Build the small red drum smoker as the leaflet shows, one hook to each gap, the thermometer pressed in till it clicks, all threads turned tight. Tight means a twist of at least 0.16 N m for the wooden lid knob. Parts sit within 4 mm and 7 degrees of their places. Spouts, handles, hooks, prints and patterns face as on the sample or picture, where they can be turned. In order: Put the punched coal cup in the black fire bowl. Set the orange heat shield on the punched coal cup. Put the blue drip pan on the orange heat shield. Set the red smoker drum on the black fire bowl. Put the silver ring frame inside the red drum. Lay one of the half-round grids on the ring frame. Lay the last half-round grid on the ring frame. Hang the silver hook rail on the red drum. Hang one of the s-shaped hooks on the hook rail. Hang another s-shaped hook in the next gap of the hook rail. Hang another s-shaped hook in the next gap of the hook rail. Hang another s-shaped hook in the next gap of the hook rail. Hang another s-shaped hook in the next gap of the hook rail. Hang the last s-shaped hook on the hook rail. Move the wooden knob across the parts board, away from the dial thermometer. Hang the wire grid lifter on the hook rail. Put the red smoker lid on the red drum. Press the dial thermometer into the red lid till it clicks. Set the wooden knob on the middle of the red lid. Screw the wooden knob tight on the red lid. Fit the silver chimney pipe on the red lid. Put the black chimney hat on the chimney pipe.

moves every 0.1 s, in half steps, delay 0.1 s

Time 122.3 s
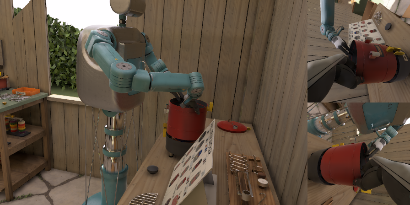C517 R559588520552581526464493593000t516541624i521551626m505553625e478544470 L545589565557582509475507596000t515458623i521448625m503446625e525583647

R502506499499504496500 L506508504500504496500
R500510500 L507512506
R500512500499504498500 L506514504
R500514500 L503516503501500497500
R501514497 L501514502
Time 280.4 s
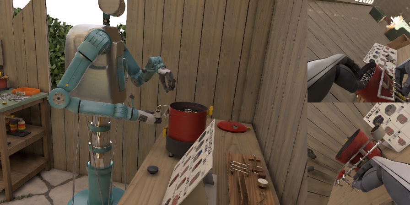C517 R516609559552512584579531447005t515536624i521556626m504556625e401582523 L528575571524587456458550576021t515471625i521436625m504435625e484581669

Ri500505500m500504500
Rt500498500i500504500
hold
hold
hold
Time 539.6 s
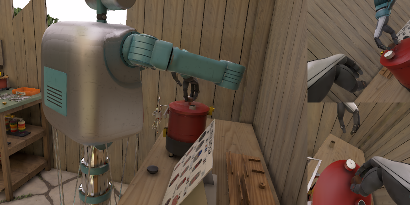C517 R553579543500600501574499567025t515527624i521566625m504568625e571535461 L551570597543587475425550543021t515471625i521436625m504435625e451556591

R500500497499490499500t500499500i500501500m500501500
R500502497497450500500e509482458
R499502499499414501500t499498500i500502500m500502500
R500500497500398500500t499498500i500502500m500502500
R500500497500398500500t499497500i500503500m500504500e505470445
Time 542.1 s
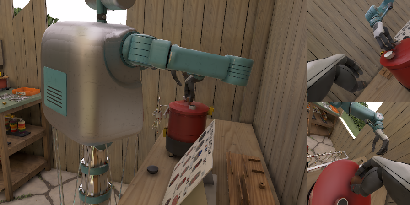C517 R553579542501600500491500600025t514527624i521566625m504568625e573529449 L551570597543587475425550543021t515471625i521436625m504435625e451556591

R501502501500602500500
R501502501501608501500
R501502501500600500500
R501500501500572500500t503511497
R500500500499536499500t502507499i500495499m500497499
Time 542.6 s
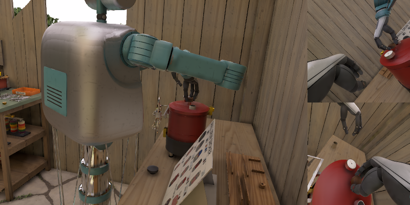C517 R553579543500600501571499570025t514527624i521566625m504568625e572535459 L551570597543587475425550543021t515471625i521436625m504435625e451556591

R500500497499502499500t500501500i500499500m500499500
R500502497497468500500t500499500i500501500m500501500
R499502499497428500500t499499500i500502500m500502500
R500502497499400501500t499498500i500502500m500503500
R501500496500394500500t499497500i500502500m500503500e506472432
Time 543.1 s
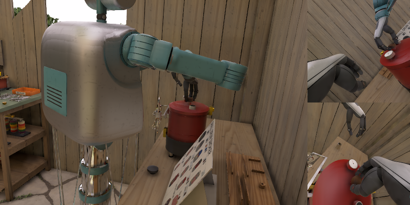C517 R552579543500600499551500586029t515525624i521569625m503570625e572535457 L551570597543587475425550543021t515471625i521436625m504435625e451556591

R500500497500398500500i500502500e504468462
R500500500501404501500
R501498501501408501500
R503498500501408501500t500499500i500501500
R501498499500404500500
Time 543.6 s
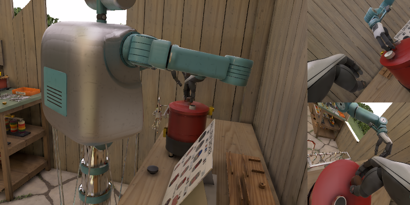C517 R553579542500600500465500594034t514523624i521571625m503572625e573529449 L551570597543587475425550543021t515471625i521436625m504435625e451556591

R500500500500400500500t501504500i500497500m501496500
R500500500500392500500t501505500i500496500m501495500
R500500500500398500500i500496500m500495500e490500586
R500500500500426500500t500501500i500501500m500500499
R499500501501458499500t500505499i500498500m500500499
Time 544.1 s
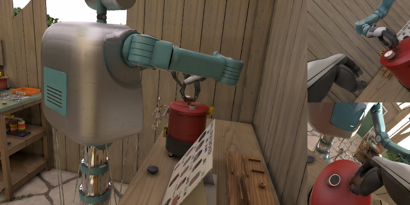C517 R553579542500600500405500532028t516525625i521568625m504568625e571532466 L551570597543587475425550543021t515471625i521436625m504435625e451556591

R500500500t500510498i499495499m500498499
Rt500513497i499493498m500497499
R500500500499500499500
Rt500512497i500492498m500495499
hold
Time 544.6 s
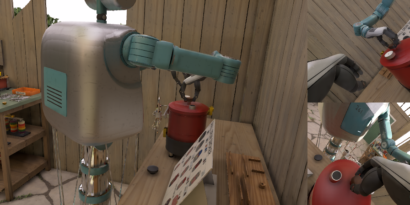C517 R553579542500600500402500520026t516527624i521567625m504568625e570532471 L551570597543587475425550543021t515471625i521436625m504435625e451556591

R500500500500508500500
R500500500500520500500
R500500500500552500500
R500500500500586500500
R500500500500604500500e510488414
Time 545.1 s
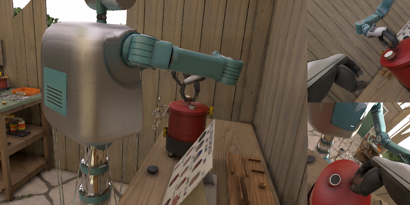C517 R553579542500600500411500545025t516527624i521567625m504568625e571532466 L551570597543587475425550543021t515471625i521436625m504435625e451556591

R500500500501604501500
R500500500501598501500
R497502500500594500500
R497502500500592500500e497512480
R499502501500594500500
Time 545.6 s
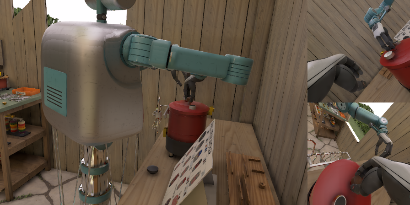C517 R553579542501600500472500596025t515527624i521567625m504568625e573529449 L551570597543587475425550543021t515471625i521436625m504435625e451556591

R500502500501598501500
R501500501501604501500
R501500501500610500500
R501500501500592500500t503512497m501494498
R500500500499560499500t503511497i499494498m501495498
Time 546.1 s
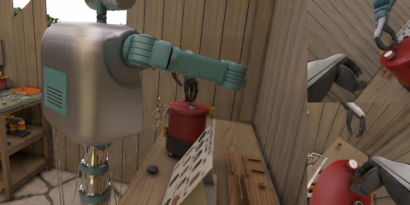C517 R553579543500600501565499576025t515527624i521567625m504568625e572535457 L551570597543587475425550543021t515471625i521436625m504435625e451556591

R500500500499524499500t501505499i500497499m500497499
R499500499499494499500t499500500i500501500m499500500
R500500497499456501500t499499500m499501500
R500502497499416501500t499498500i500502500m500502500
R500502497500398500500t499498500i500502500m500503500
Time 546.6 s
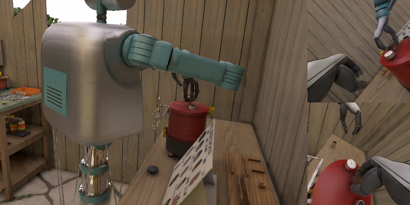C517 R553579543500600500568500573027t515526624i521568625m503569625e571536460 L551570597543587475425550543021t515471625i521436625m504435625e451556591

R500500497500396500500t499497500i500503500m500503500e505470445
R500498497500400500500
R501498499501404501500t500497500
R503500500501408501500m501500500
R501500501503406500500i500501500
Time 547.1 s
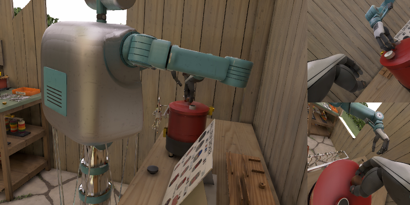C517 R553579542500600499476501597035t514522624i522571625m503572625e572530448 L550570597543587475425550543021t515471625i521436625m504435625e451556591

R501498501501402499500
R500500500500398500500t501505500i500496500m500495500e497506571
R500500500500392500500
R500500500500406500500m500495500
R499498501500436500500t500501500i500501500m500501500
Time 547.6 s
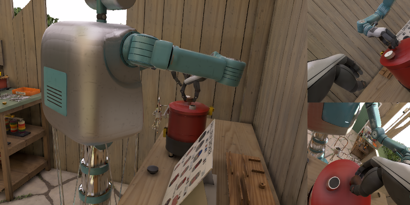C517 R553579542500600501409500541029t516524624i522568625m504568625e572532463 L551570597543587475425550543021t515471625i521436625m504435625e451556591

R499498501499466499500t500505499i499499500m500500499
R500500500t500510498i499495499m500498499
Rt500513497i499493499m500496499
R500500500501500499500i500494498
Rt500512497i500493498m500495499
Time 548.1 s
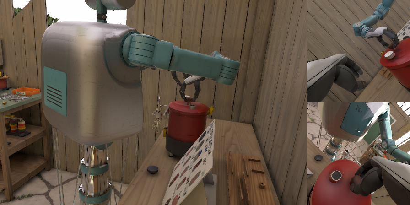C517 R553579542500600500402500520026t516526624i521567625m504568625e570532471 L551570597543587475425550543021t515471625i521436625m504435625e451556591

hold
Rt500515496i500491498m500494499
R500502500500504500500t501524492i499485496m501492497
R500502500500510500500t502527491i499484495m501491497
R500504500500516500500t502528490i499484495m501490497
R500506500500522500500i499484495
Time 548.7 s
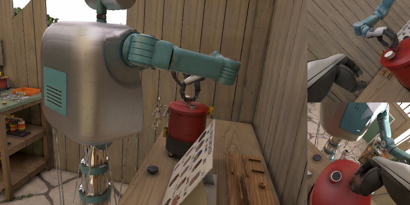C517 R553579542500600501403500524024t516527624i521566625m504567625e570533470 L551570597543587475425550543021t515471625i521436625m504435625e451556591

R500508500500528500500e506498475
R500510500500536500500m500490496e507498468
R499510501499562501500e507498448
R500510503499584501500e508496431
R500510500500574500500
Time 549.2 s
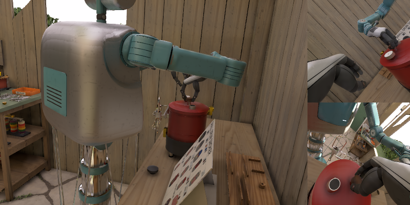C517 R553579542500600500420500560024t516527624i521566625m504567625e572532462 L550570597543587475425550543021t515471625i521436625m504435625e451556591

R500510500500550500500
R501510501499538501500
R501510501499536501500
R501510501500534500500
R503510500500534500500
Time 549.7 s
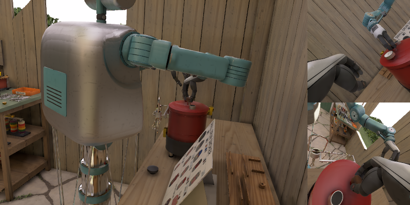C517 R552579542500600501450500587024t516528624i521566625m504567625e573530452 L550570597543587475425550543021t515471625i521436625m504435625e451556591

R503510500499534501500
R503510500499534501500
R503510500500534500500
R503510500500534500500
R503510500499534501500
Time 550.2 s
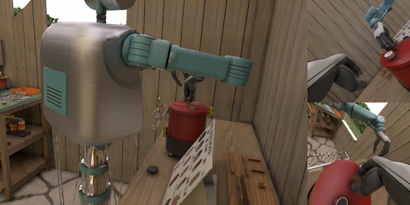C517 R552579543500600501481499598024t515528624i521566625m504567625e573530448 L550570597543587475425550543021t515471625i521436625m504435625e451556591

R503510500497534500500e500498503
R506510500499536499500
R506510500500536500500t506527491
R504510499499536501500
R504510499499536501500
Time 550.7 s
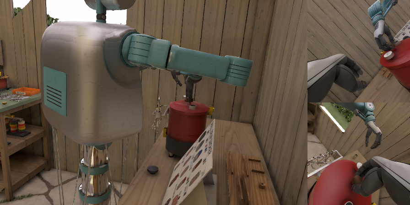C517 R552579543500600501511499599024t512528624i521565625m504568625e573530449 L550570597543587475425550543021t515471625i521436625m504435625e451556591

R504510499497536500500t509527490m501488496
R503510497497536500500
R503510497497536500500t511527490
R503510497500534500500
R504510496500528500500t513527490m500487496
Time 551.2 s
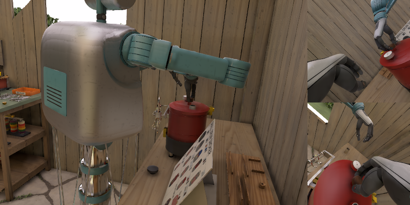C517 R552579543500600501540499592023t510528624i522564625m505569625e572532452 L550570597543587475425550543021t515471625i521436625m504435625e451556591

R504510496497520500500
R504510496497516500500
R504510496497514500500
R506510494497514500500t503523491m500486495
R506508494499516501500t496516494m500487495e500498508
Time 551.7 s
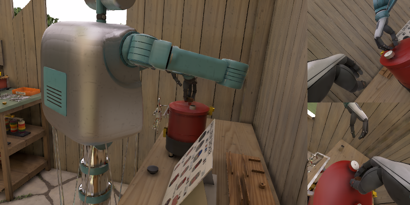C517 R552579544501600501553498585007t526540620i521559623m504566624e572533456 L550570597543587475425550543021t515471625i521436625m504435625e451556591

R506506492499522501500t492510496i500489496m500490497
R504506490497530500500t492507498
R504506490497534500500t492508498m501491498
R506506489497534500500t493508497i499490496m501490497
R504508487496530501500t493508497i499489496m500489497
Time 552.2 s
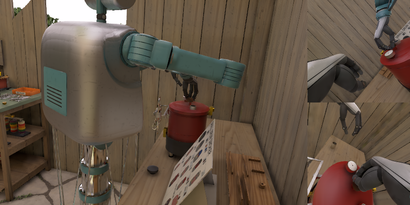C517 R552579545501600502570498571000t525549618i521556623m504564624e572534461 L550570597543587475425550543021t515471625i521436625m504435625e451556591

R504508487496522501500t493509497
R504508487497514500500m500488497
Rt494510496i499488495
Rm501487496
Rt493508497i500489496
Rt493505498i500490497m500489497
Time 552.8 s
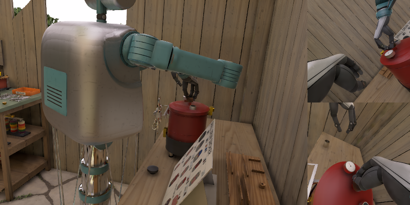C517 R553579545501600502579498562000t525549619i520556623m505563625e571535465 L550570597543587475425550543021t515471625i521436625m504435625e451556591

Rt493502499i500492497m499491497
R502508484t491490503i500502500m499498499
Rt490477505i501512501m499507499
Rt490473506i501516502m500510500
R501506487497496503500t489468505i501513501m500510500
R503500489499488501500t487472503m500505500
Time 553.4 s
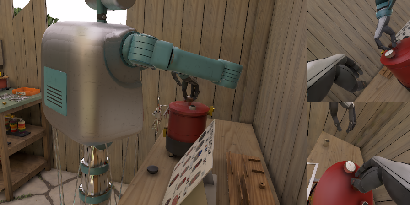C517 R552580544500600501579499562021t523533623i521569625m504570625e571535465 L550570597543587475425550543021t515471625i521436625m504435625e451556591

R504494496500466500500t490482500
R500496500499434499500t498498500e510480442
R499500499500412500500t502506500
R500500497500404500500t504509500
R501500499500404500500
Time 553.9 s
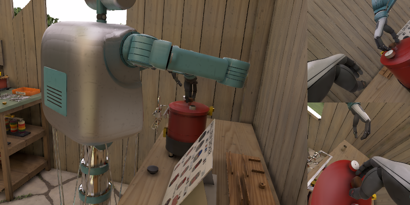C517 R552579542500600500538500592041t513517624i521573625m504573625e572532454 L551570597543587475425550543021t515471625i521436625m504435625e451556591

R501500499501406501500
R503500500501410501500
R503498500500412500500
R500500500500410500500
R497502500500406500500
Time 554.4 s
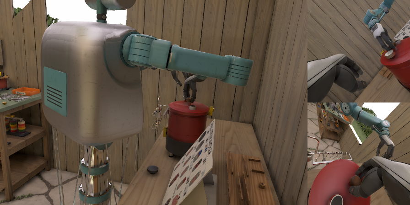C517 R553579542500600500458500591036t515521624i521573625m504572625e573529450 L551570597543587475425550543021t515471625i521436625m504435625e451556591

R497502500500402500500m501501501
R500500500500400500500e492504581
R500500500500408500500t500503500i500497500m500497500
R500498500501440499500t500505500i500496500m500495500
R500500500500472500500i500496500m500495500
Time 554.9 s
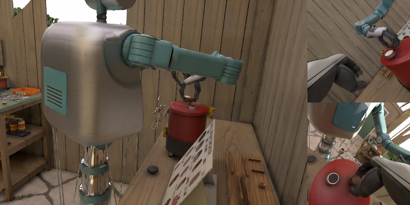C517 R553579542500600500406500535036t515521624i521572625m505572625e571532467 L551570597543587475425550543021t515471625i521436625m504435625e451556591

R501500499499488499500t500499500i500496500m500495500
R500500500499492499500t500503500i500499500m500500499
Rt500507498i500497499m500500499
Rt501513497i499495498m500499499
Rt501513496i499494498
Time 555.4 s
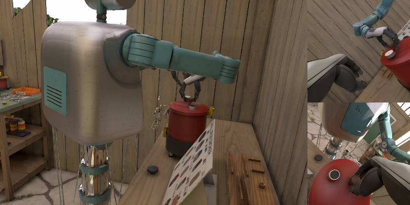C517 R553579542500600500402500520028t516524624i521568625m504568625e570532471 L551570597543587475425550543021t515471625i521436625m504435625e451556591

Rt501512497i499492498m500497499
hold
R499500501500502500500t501519495i500486497m500495499
R500500500500506500500t502525492i500482495m500493498
R500502500500512500500t502526491
R500504500500518500500t503527491i499481494m500493498
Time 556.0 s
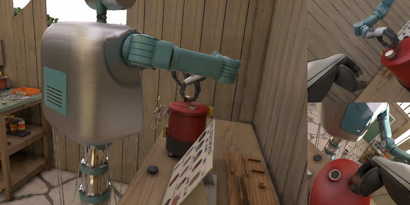C517 R553579542500600500403500523024t515527624i522567625m504565624e570532471 L551570597543587475425550543021t515471625i521436625m504435625e451556591

R500506500500524500500
R499508501500530500500
R499510501500534500500
R499510501500534500500t507527491e506496466
R500510500500534500500
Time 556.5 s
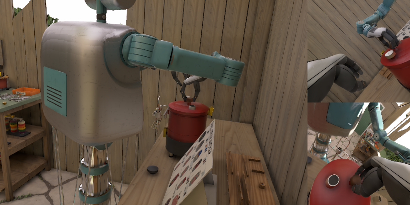C517 R553579542500600500411500546023t510527623i522566625m504564624e571532465 L550570596543587475425550543021t515471625i521436625m504435625e451556591

R501508501500534500500t511527491
R501508501500530500500t513527491
R500508500500522500500
R500508500500516500500t516527491m500493497
R500508500499514501500
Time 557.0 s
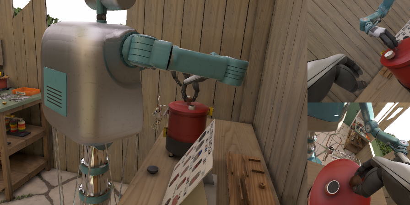C517 R553579542500600501425499566022t506527623i523565625m504564624e572531458 L550570597543587475425550543021t515471625i521436625m504435625e451556591

R500500500500496500500t519528491
hold
Ri497482494
Rt516527490i497480493m501496499
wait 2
R500502497499496501500
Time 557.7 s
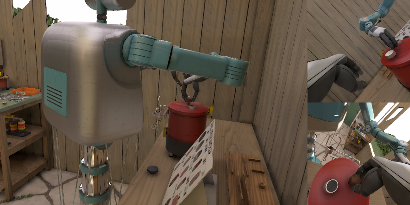C517 R553579543500600502424499565021t511528624i521567625m504562624e572531458 L551570597543587475425550543021t515471625i521436625m504435625e451556591

R499502496499492501500
R499502496499488499500t516527490
R500502497499488499500
R500502497500488500500
R500502497500490500500
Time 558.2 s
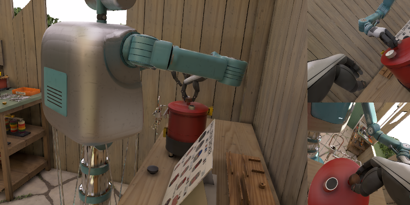C517 R553579543500600501419499559021t513528624i521567625m504561624e572532460 L551570597543587475425550543021t515471625i521436625m504435625e451556591

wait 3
Rt507514496i499489497m500499499
Rt500501500i500499500m500499500
R499500496t500499500i500501500m500501500
R499500496497502500500t501498500i500501500m500502500
R497502494497512500500t501498500i500502500m500503500
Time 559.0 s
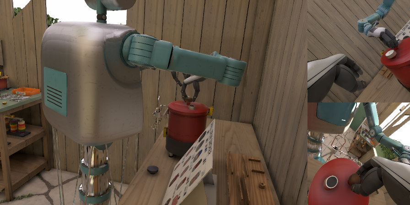C517 R553579543500600502416499554024t513526624i521569626m504562624e572532461 L551570597543587475425550543021t515471625i521436625m504435625e451556591

R494504491496524501500t501498500i500502500m500503500
R493502490497530500500t501494500i500506500m500509501
R494502491500528500500t501494500i500504500m500510501
R497500494500516500500t501496500i500501500m500509501
Rt500499500m500503501
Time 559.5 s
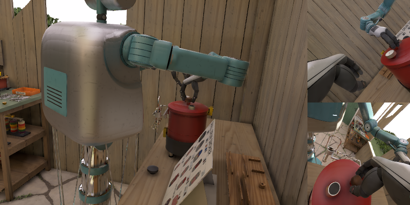C517 R552579541500600500428500569037t515521624i521574626m504571625e573531456 L551570597543587475425550543021t515471625i521436625m504435625e451556591

Rt500501500
Rm500498500
Rt500505500i500494500m500495500
Rm500495500
Rt500504500i500494500m500495500
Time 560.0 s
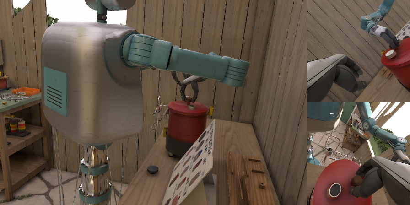C517 R552579541500600499429500571038t515520624i521573626m504574625e573531456 L551570597543587475425550543021t515471625i521436625m504435625e451556591

Rt500504500i500498500m500495500
Rt500504500m500499500
hold
Rt500504499i500494499m500497499
Rt501509498i500490498m500494498
hold
Rt501509498
Rt501511498i499492498m500495499
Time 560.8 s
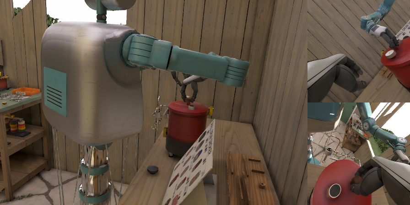C517 R552579541500600499429500570025t515526624i521566626m504568626e573531456 L551570597543587475425550543021t515471625i521436625m504435625e451556591

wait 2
R501502501
R503502503500502500500
R503502506t500511497i500491498m501495498
R504502507t500513496i500490497m501494498
R501502507t501515496
R501500507t501516496i499490497m500494498
R500500506
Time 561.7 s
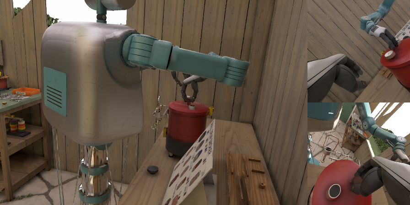C517 R552579542500600499430500571025t515526624i522565625m504567625e573531457 L551570597543587475425550543021t515471625i521436625m504435625e451556591

R497500506
hold
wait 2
R496500504t501521494i499489497m500494498
R494500506t501522493i499488496
R491500506
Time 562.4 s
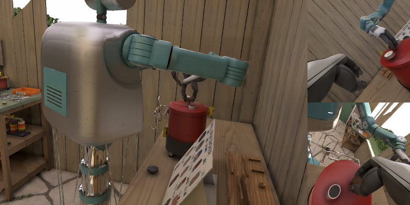C517 R552579542500600499430501571025t516525624i521564625m504566625e573531457 L551570596543587475425550543021t515471625i521436625m504435625e451556591

R491500506
hold
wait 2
R497500503t501521494i500491497m501495498
R500500500t501520494
R501500499t501519495i500492497m501496498
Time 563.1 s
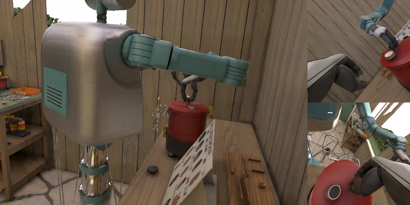C517 R551579543500600499430501571024t515525624i521563625m504566625e572531457 L551570597543587475425550543021t515471625i521436625m504435625e451556591

R503500497t501518495
R503500494t500515497i499493498m500496499
R501500493t500512498i499494499e501492493
R501500493
Rt500511497i499492498
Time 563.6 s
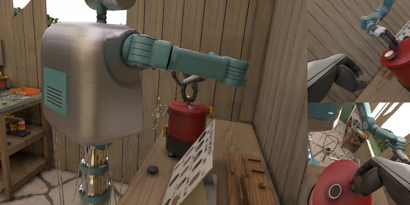C517 R552579542500600499430500571025t515526624i521565625m504568626e573531456 L550570597543587475425550543021t515471625i521436625m504435625e451556591

hold
R499502499
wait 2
R500500500t501505499i500496499m500497499
Rt501500500i501500500m500499500
Rt500499500i500501500m500501500
Rt500499500i500502500m500502500
Rt500498500i499502500m500503500
Rt500497500i500503500m500503500
R500498500t500494500i500507500m500505500
